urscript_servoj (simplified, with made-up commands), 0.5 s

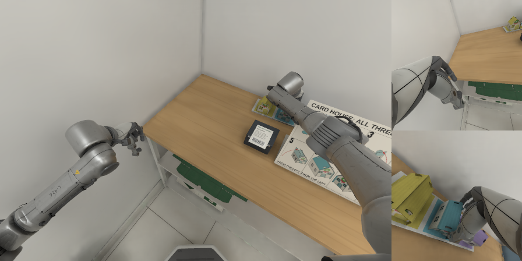R joints 51 32 -46 37 20 -63 60, 788 -501 864, -17 -19 -97, 75 -66 0, 47, tips 12 7 133, 17 93 132, 7 48 70, -11 45 63. L joints 10 41 -31 134 23 -78 56, 511 196 955, -1 -26 -97, -100 6 -1, 17, tips 16 -28 123, 17 -74 123, 7 -47 80, -11 -43 72. Torso joints 825. Base. Head -1 51. Camera 131 -1 1517, 62 -1 -78, -2 -100 0
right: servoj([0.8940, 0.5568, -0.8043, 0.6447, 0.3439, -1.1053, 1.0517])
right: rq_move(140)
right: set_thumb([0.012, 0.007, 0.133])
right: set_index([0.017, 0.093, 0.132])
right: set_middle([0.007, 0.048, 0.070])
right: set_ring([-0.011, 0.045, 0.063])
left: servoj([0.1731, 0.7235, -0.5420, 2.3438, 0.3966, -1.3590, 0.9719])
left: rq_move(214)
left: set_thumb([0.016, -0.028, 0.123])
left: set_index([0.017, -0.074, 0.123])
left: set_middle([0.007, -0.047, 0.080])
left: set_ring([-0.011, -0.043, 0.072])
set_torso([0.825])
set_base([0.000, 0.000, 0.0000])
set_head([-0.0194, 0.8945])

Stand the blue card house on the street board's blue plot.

right: servoj([0.8936, 0.5563, -0.8044, 0.6429, 0.3446, -1.1031, 1.0522])
right: rq_move(100)
right: set_thumb([0.009, -0.005, 0.133])
right: set_index([0.016, 0.107, 0.135])
right: set_middle([0.007, 0.048, 0.076])
right: set_ring([-0.011, 0.044, 0.068])
left: rq_move(213)
left: set_index([0.018, -0.075, 0.124])
left: set_middle([0.007, -0.047, 0.081])
left: set_ring([-0.011, -0.043, 0.071])
